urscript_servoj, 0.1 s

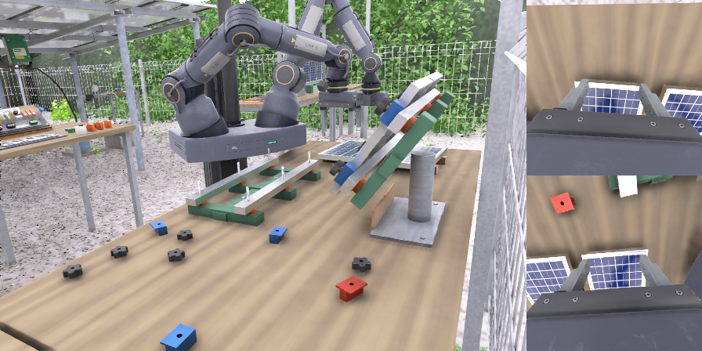R joints -30 71 43 77 -55 73 -33, 353 210 133, -1 0 -100, -87 -49 1, 80. L joints 44 8 -13 125 -18 31 -104, 217 460 102, 0 0 -100, 87 49 0, 80. Torso joints 578. Base. Camera 1373 -524 362, -87 40 -29, 43 90 -5
servoj([-0.5235, 1.2362, 0.7486, 1.3472, -0.9540, 1.2745, -0.5675]) # right
rq_move(70) # right
servoj([0.7620, 0.1396, -0.2300, 2.1813, -0.3060, 0.5444, -1.8079]) # left
rq_move(70) # left
set_torso([0.578])
set_base([0.000, 0.000, 0.0000])

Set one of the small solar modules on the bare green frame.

servoj([-0.5217, 1.2476, 0.7400, 1.3504, -0.9612, 1.2596, -0.5652]) # right
servoj([0.7652, 0.1632, -0.2328, 2.1883, -0.3085, 0.5137, -1.8048]) # left
set_base([0.000, 0.000, -0.0001])
